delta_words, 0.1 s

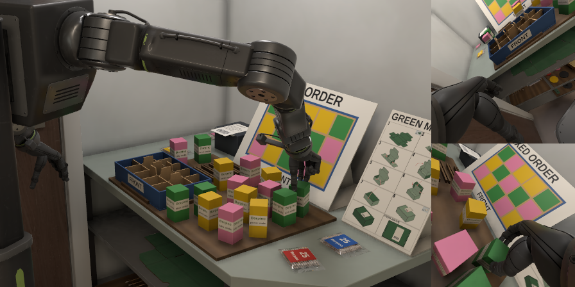R 209 588 1400, 0 100 0, 49 0 87, 39, tips 13 12 104, 20 64 105, 6 63 105, -9 34 55, -18 33 50. L -433 624 1492, -4 100 -7, -68 -8 -73, 81, tips 13 10 103, 18 -89 104, 3 -90 105, -11 -90 102, -24 -88 86. Base. Camera 678, 0 33 94, 100 0 0

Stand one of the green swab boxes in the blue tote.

R up 3 close 16t500508499i500498499m500500499r500500498l501500498 L right 0 tipaway 0 B500500500
